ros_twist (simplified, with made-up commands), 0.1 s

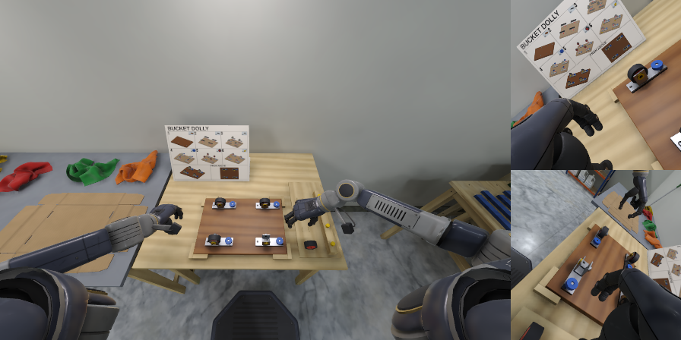R 389 -173 121, 0 1 -100, 1 100 1, 62, tips 15 8 125, 24 85 126, 6 85 126, -10 40 66, -21 39 60. L 381 302 137, 0 0 -100, -100 0 0, 42, tips 15 -18 124, 24 -75 125, 6 -76 125, -10 -40 66, -21 -40 59. Base. Head 0 49. Camera 111 1 757, 66 0 -75, 0 -100 0

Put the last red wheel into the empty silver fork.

right_twist: {linear: {x: -0.132, y: -0.129, z: -0.046}, angular: {x: 0.00, y: 0.00, z: 0.00}}
right_gripper: {position: 0.062}
right_thumb: {thumb_x: 0.000, thumb_y: 0.000, thumb_z: 0.000}
right_index: {index_x: 0.000, index_y: 0.000, index_z: 0.000}
right_middle: {middle_x: 0.000, middle_y: 0.000, middle_z: 0.000}
right_ring: {ring_x: 0.000, ring_y: 0.000, ring_z: 0.000}
right_little: {little_x: 0.000, little_y: 0.000, little_z: 0.000}
left_twist: {linear: {x: -0.001, y: -0.004, z: 0.001}, angular: {x: 0.00, y: 0.00, z: 0.00}}
left_gripper: {position: 0.042}
left_thumb: {thumb_x: 0.000, thumb_y: 0.000, thumb_z: 0.000}
left_index: {index_x: 0.000, index_y: 0.000, index_z: 0.000}
left_middle: {middle_x: 0.000, middle_y: 0.000, middle_z: 0.000}
left_ring: {ring_x: 0.000, ring_y: 0.000, ring_z: 0.000}
left_little: {little_x: 0.000, little_y: 0.000, little_z: 0.000}
cmd_vel: {linear: {x: 0.000, y: 0.000}, angular: {z: 0.00}}
head: {pan: 0.00, tilt: 0.00}
